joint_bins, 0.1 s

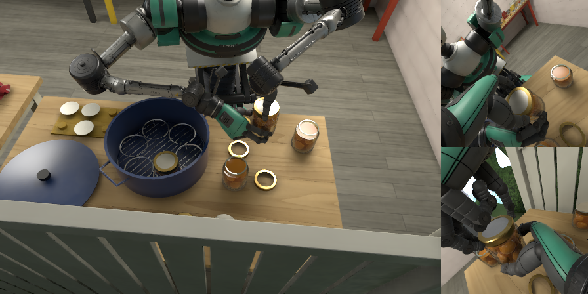R joints 85 55 -75 127 60 -30 85, 484 47 160, -19 82 -54, 97 23 1, 71, tips 18 4 125, 23 90 126, 6 89 125, -10 43 55, -22 42 51. L joints 140 11 -114 73 146 -115 -144, 480 50 239, -1 -1 -100, 93 -36 -1, 65, tips 24 -5 124, 22 -87 125, 5 -84 125, -10 -43 56, -22 -41 51. Torso joints 102. Base. Camera 1051 -174 854, -58 10 -81, 15 99 2

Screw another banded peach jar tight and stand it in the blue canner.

128 128 128 128 128 128 128 151 127 128 128 128 128 128 128 128 128 128 128 128 128 128 128 128 128 128 129 128 128 127 132 127 130 129 128 126 129 128 127 129 128 128 128 128 128 128 128 128 128 128
